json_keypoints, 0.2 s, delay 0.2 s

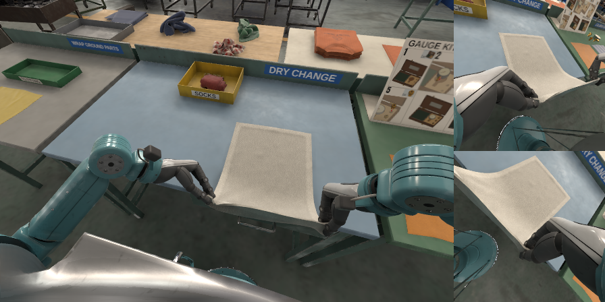R 294 -159 971, -47 -1 -88, 87 17 -46, 0, tips 16 35 126, 22 48 125, 5 47 126. L 293 112 971, -36 -76 -54, -89 10 45, 0, tips 14 -37 126, 22 -50 126, 4 -51 126. Base. Head 15 53. Camera 126 19 1395, 58 16 -80, 26 -97 0
{"right": {"points": [350.8, -158.3, 1077.0, 285.7, -160.7, 975.8, 303.0, -157.2, 966.5], "thumb": [15.7, 35.1, 125.6], "index": [21.7, 48.0, 124.9], "middle": [4.8, 47.1, 125.6]}, "left": {"points": [336.4, 203.1, 1035.0, 283.9, 112.7, 975.3, 301.6, 110.6, 966.2], "thumb": [14.0, -36.9, 125.8], "index": [21.8, -50.2, 125.6], "middle": [4.1, -51.2, 125.9]}, "base": [0.0, 0.0, 0.000], "head": [0.265, 0.922]}

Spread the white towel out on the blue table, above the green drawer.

{"right": {"points": [423.7, -160.7, 1069.2, 350.3, -162.6, 973.7, 367.0, -159.2, 963.0], "thumb": [16.3, 50.8, 120.8], "index": [20.3, 40.5, 121.7], "middle": [4.4, 43.6, 123.6]}, "left": {"points": [400.5, 201.1, 1028.8, 344.7, 110.4, 972.7, 361.8, 108.3, 962.6], "thumb": [15.8, -47.9, 122.6], "index": [21.0, -45.4, 123.9], "middle": [4.4, -48.2, 124.6]}, "base": [0.1, 0.1, 0.000], "head": [0.263, 0.923]}
